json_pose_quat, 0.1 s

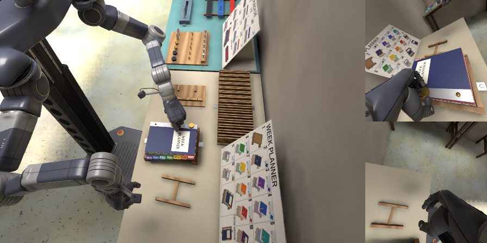R 444 -365 187, 20 54 -82, -28 -77 -57, 29, tips 14 25 124, 23 68 126, 7 69 125, -10 40 66, -22 39 59. L 465 -22 87, 0 0 -100, -67 74 0, 13, tips 18 -27 107, 17 -67 108, 7 -43 74, -10 -40 66, -21 -39 59. Base. Camera 694 -528 956, -19 52 -84, 96 28 -5
{"right": {"position": [0.444, -0.365, 0.187], "rotation": [0.296, -0.939, 0.166, -0.052], "gripper": 0.029, "thumb": [0.014, 0.025, 0.124], "index": [0.023, 0.068, 0.126], "middle": [0.007, 0.069, 0.125], "ring": [-0.010, 0.040, 0.066], "little": [-0.022, 0.039, 0.059]}, "left": {"position": [0.465, -0.022, 0.087], "rotation": [0.001, 0.358, -0.934, 0.000], "gripper": 0.013, "thumb": [0.018, -0.027, 0.107], "index": [0.017, -0.067, 0.108], "middle": [0.007, -0.043, 0.074], "ring": [-0.010, -0.040, 0.066], "little": [-0.021, -0.039, 0.059]}, "base": [0.000, 0.000, 0.000]}

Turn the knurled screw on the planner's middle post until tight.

{"right": {"position": [0.444, -0.365, 0.186], "thumb": [0.015, 0.025, 0.124], "little": [-0.021, 0.039, 0.059]}, "left": {"rotation": [0.002, 0.555, -0.832, 0.000], "thumb": [0.017, -0.027, 0.106]}}
